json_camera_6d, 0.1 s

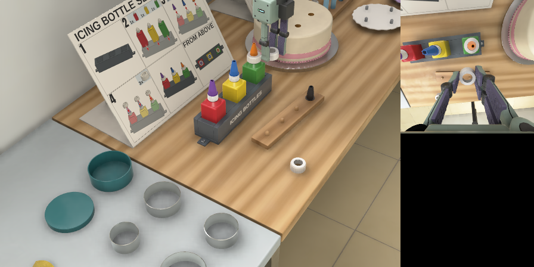R 169 -199 1268, 6 75 66, 68 -52 52, 32. Base. Camera 869, -5 -75 -66
{"arm": {"position": [0.169, -0.199, 1.268], "rotation": [-0.730, -0.421, 0.538, 0.681, -0.516, 0.520], "gripper": 0.032}, "base": [0.000, 0.000, 0.000]}

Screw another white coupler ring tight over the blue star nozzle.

{"arm": {"position": [0.132, -0.200, 1.254], "rotation": [-0.901, -0.253, 0.352, 0.430, -0.618, 0.658], "gripper": 0.025}, "base": [0.000, 0.000, 0.000]}
